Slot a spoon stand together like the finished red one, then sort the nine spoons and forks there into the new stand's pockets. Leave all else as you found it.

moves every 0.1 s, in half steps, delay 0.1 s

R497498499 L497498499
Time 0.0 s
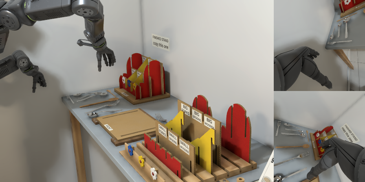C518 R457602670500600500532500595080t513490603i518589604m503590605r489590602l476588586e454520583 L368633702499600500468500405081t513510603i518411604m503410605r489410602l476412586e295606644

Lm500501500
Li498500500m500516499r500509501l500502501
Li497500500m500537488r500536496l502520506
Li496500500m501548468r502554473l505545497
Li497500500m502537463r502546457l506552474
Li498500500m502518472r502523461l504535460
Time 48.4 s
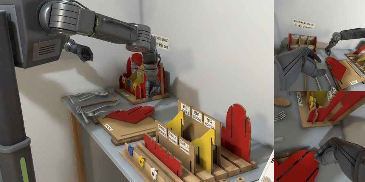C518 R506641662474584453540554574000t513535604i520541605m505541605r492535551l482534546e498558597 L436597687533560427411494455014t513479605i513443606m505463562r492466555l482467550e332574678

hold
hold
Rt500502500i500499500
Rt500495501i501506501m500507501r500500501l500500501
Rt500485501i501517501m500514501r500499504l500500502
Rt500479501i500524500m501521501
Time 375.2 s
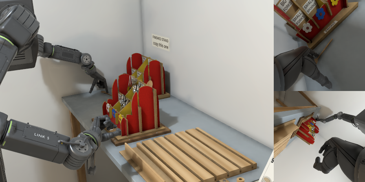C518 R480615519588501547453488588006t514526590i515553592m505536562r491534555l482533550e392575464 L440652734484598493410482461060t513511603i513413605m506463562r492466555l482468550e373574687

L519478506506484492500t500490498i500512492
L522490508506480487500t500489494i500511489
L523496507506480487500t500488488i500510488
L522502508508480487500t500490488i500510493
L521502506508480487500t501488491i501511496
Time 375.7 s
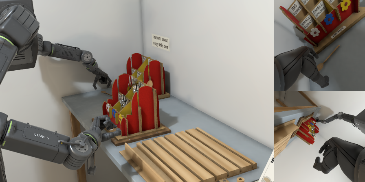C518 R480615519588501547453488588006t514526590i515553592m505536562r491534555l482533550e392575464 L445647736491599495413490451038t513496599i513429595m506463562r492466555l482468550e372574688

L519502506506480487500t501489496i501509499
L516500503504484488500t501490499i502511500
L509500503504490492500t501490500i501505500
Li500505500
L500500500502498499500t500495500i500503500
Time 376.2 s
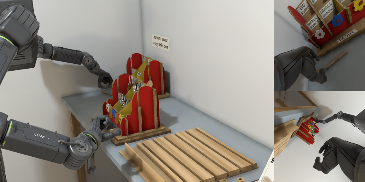C518 R480615519588501547453488588006t514526590i515553592m505536562r491534555l482533550e392575464 L449648737499600499420499440016t514482591i515443592m506463562r492466555l482468550e372576686

Lt500501500
Lt499503499i501506499m500500498r500500499l500499499
Lt500500499i500501500m499500500r499500500l501500500
Lt500500499i500501499
Lt500496499i500502499m500500499r500500499l500500499
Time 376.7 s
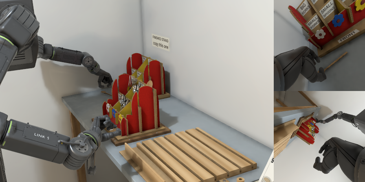C518 R480615519588501547453488588006t514526590i515553592m505536562r491534555l482533550e392575464 L449648737500600500421500439010t514478590i515449591m506463561r492466555l482467549e373576686

Lt501497500i500499500m500500501r500500501l500500501
Lt500499500i500501500r501500500l500499500
Lt500499501i499498501r500500501l500500501
L497500499i500499501
L497512499
L497526499t500499500
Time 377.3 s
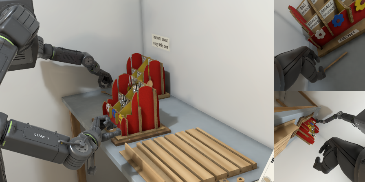C518 R480615519588501547453488588006t514526590i515553592m505536562r491534555l482533550e392575464 L449648737500600500421500439007t514475590i515448591m505463562r492466555l482467550e373576686

L497534499
L497536499500498500500
L499536498
L499532498
L497520499
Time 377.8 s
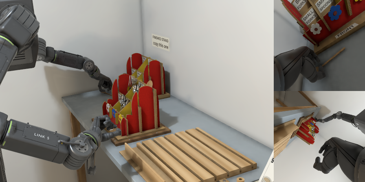C518 R480615519588501547453488588006t514526590i515553592m505536562r491534555l482533550e392575464 L449655737500600500421500439006t514474591i515448592m505463562r492467556l482467550e376579684

hold
L498502501
Lt500498500i500503500
Lt500496500i500505500
Lt500496500i500505500
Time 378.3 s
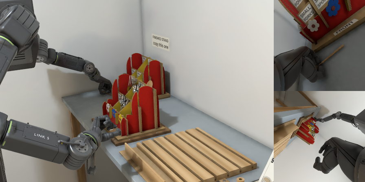C518 R480615519588501547453488588006t514526590i515553592m505536562r491534555l482533550e392575464 L449658737500600500421500438006t514474591i515448592m505463562r492467556l482467550e378581683

Lt500496500i500505500
Lt500497500i501505500
Lt500497500i501505500
Lt500497500
Lt500499499i500501499
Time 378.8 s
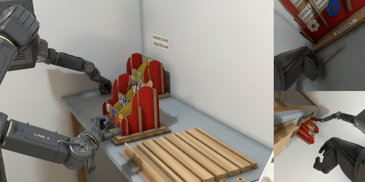C518 R480615519588501547453488588006t514526590i515553592m505536562r491534555l482533550e392575464 L449658737500600500421500438000t514469591i516455592m505463562r492467556l482467550e378581683

Lt500497497i500503497m500500498r500500498l501500498
Lt501497497m500500497
Lt501496498i501504498r500500497
Lm500500497l501500498
Lm500500497r500500498
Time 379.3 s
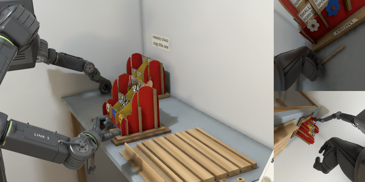C518 R480615519588501547453488588006t514526590i515553592m505536562r491534555l482533550e392575464 L449658737500600500421500438000t515468590i516456591m505463560r492467554l482467548e378581683

Lr500500498l500500498
hold
Lm500500497r500500498l500500498
L499496498
L499482498
